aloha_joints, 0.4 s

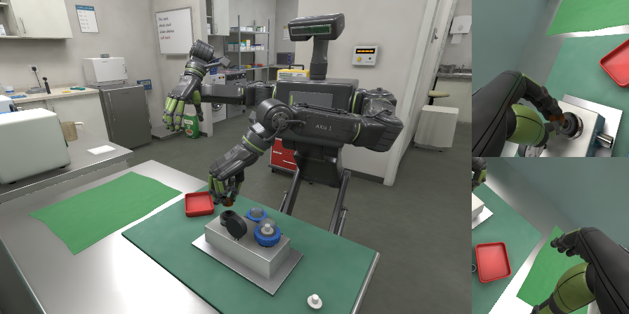R joints 96 55 -61 107 -106 97 -133, 493 -256 1079, 0 0 -100, 100 0 0, 96, tips 15 -12 123, 21 106 124, 4 106 125, -13 107 122, -28 104 102. L joints 89 9 -73 55 82 -67 -4, 631 -27 957, -1 1 -100, -66 76 1, 4, tips 16 -36 125, 24 -54 125, 7 -57 126, -10 -41 61, -21 -40 55. Torso joints 335. Camera 1070 269 1289, -78 -48 -39, -52 85 -2
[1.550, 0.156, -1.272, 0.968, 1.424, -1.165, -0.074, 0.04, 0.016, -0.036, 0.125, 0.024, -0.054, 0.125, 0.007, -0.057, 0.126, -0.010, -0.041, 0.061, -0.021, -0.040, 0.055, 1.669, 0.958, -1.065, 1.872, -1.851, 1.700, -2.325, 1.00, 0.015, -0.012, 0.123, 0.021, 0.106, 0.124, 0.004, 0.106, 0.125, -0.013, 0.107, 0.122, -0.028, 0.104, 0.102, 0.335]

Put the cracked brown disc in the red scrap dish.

[1.601, 0.039, -1.273, 0.994, 1.374, -1.202, 0.086, 0.00, 0.015, -0.041, 0.123, 0.023, -0.053, 0.125, 0.006, -0.054, 0.125, -0.010, -0.041, 0.061, -0.021, -0.040, 0.055, 1.669, 0.958, -1.065, 1.871, -1.851, 1.699, -2.325, 1.00, 0.015, -0.012, 0.123, 0.021, 0.106, 0.124, 0.004, 0.106, 0.125, -0.013, 0.107, 0.122, -0.028, 0.104, 0.102, 0.335]
